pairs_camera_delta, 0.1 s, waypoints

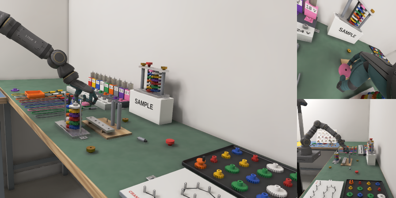R -261 27 1059, -6 94 35, 100 8 -5, 19, tips 14 17 91, 14 61 91, 5 37 56. Base. Camera 333, 7 -97 -22

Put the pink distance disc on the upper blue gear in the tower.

position x=+9 y=-17 z=-20 rotation rx=+1.2 ry=-11.0 rz=-2.3 grip=-3 thumb thumb_x=+0 thumb_y=+2 thumb_z=-1 index index_x=+0 index_y=-3 index_z=-1 middle middle_x=+0 middle_y=+0 middle_z=+0 | base forward=+0 left=+1 turn_left=+0.0
